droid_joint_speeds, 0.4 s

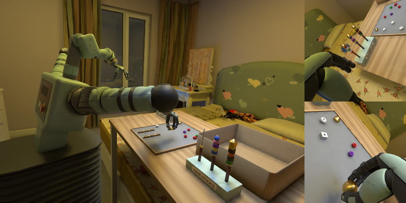R joints 83 93 -73 126 77 -73 94, 524 -308 858, 0 -1 -100, 99 -14 0, 18, tips 12 23 104, 18 54 106, 3 54 105. L joints -15 135 46 95 154 -63 6, 530 241 1078, 0 0 -100, -77 64 0, 81, tips 13 10 103, 18 -89 104, 3 -90 105. Torso joints 138. Base. Camera -140 -858 1209, 66 71 -23, 74 -67 5

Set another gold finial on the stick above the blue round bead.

[0.31, 0.52, 0.28, -0.09, 0.90, -0.15, -0.68, 0.95, 0.000, 0.000, 0.000, 0.000, 0.000, 0.000, 0.000, 0.000, 0.000, 0.00, 0.00, 0.00, 0.00, 0.00, 0.00, 0.00, 0.00, 0.000, 0.000, 0.000, 0.000, 0.000, 0.000, 0.000, 0.000, 0.000, 0.000, 0.000, 0.000, 0.000]
